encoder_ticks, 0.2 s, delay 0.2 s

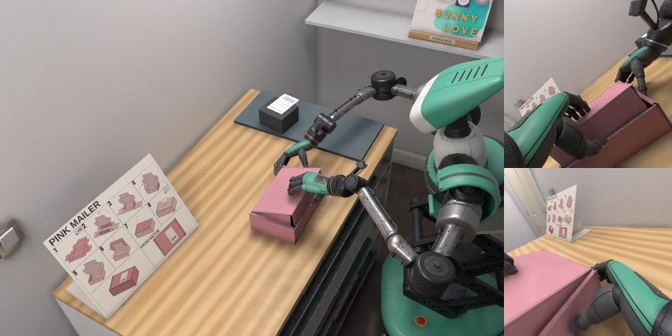R joints 89 46 -79 105 65 -35 80, 595 11 907, -3 76 -64, 100 4 0, 94, tips 16 -8 124, 21 101 125, 4 100 125, -12 101 122, -28 99 105. L joints 109 75 -87 134 51 -51 52, 536 157 975, 40 -12 -91, -84 34 -41, 57, tips 15 -12 124, 21 -84 125, 5 -84 125, -13 -83 122, -27 -85 109. Torso joints 157. Base. Camera 391 1278 2173, 19 -70 -69, -98 -19 -8
3058,2573,1146,3239,2791,1655,2959,94,16,-8,124,21,101,125,4,100,125,-12,101,122,-28,99,105,3288,2898,1064,3569,2625,1471,2645,57,15,-12,124,21,-84,125,5,-84,125,-13,-83,122,-27,-85,109,157,0,0,2048

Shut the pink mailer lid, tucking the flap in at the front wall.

3061,2574,1148,3242,2790,1651,2962,94,16,-8,124,21,101,125,4,101,125,-12,102,122,-28,100,104,3368,2865,1042,3518,2825,1372,2546,70,15,-5,124,21,-91,125,4,-91,125,-13,-89,122,-27,-90,108,156,0,0,2048
